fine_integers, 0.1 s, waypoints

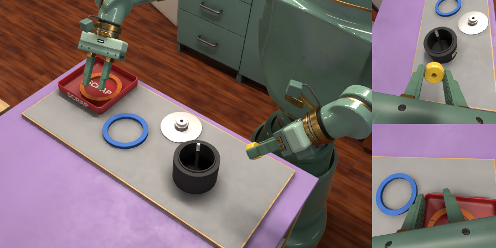R 564 -369 97, 62 25 -75, 39 -92 1, 32. L 520 92 183, 32 -61 -72, -92 -2 -39, 32. Base. Camera 1065 325 847, -54 -42 -73, -66 75 6
56368,-36905,9707,-27584,-5688,-10552,3177,52023,9177,18297,18376,-20592,10696,3203,0,0,0

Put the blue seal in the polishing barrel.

58442,-32296,9448,-26901,-7157,-10291,3177,52065,9199,18299,18393,-20620,10629,2219,7,-2,-8
